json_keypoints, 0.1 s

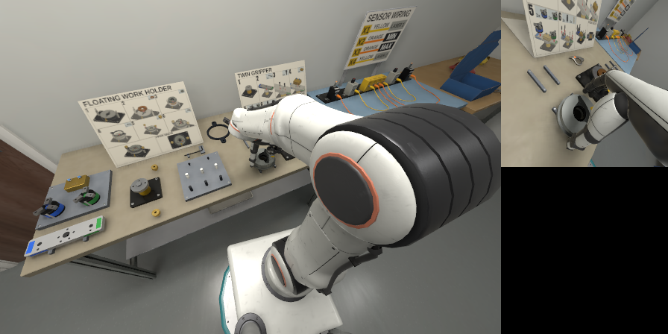R 513 -51 901, 0 0 -100, 51 -86 0, 126, tips 21 -7 177, 34 140 178, 9 140 178, -14 57 94, -30 55 85. Base. Camera 14 138 1478, 60 -15 -78, -24 -97 0
{"arm": {"points": [512.5, -51.6, 1020.8, 475.8, 11.4, 900.8, 549.4, -114.4, 900.7], "thumb": [21.0, -7.0, 176.7], "index": [34.0, 139.9, 178.4], "middle": [8.5, 140.3, 178.2], "ring": [-14.0, 57.1, 94.1], "little": [-30.2, 55.3, 84.6]}, "base": [0.0, 0.0, 0.000]}

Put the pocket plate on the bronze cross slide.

{"arm": {"points": [511.6, -51.9, 1011.2, 475.2, 10.9, 891.1, 548.7, -114.6, 891.3], "thumb": [21.0, -6.9, 176.7], "index": [33.9, 139.5, 178.4], "middle": [8.5, 140.5, 178.2], "ring": [-14.1, 57.3, 93.7], "little": [-29.8, 55.2, 84.6]}}
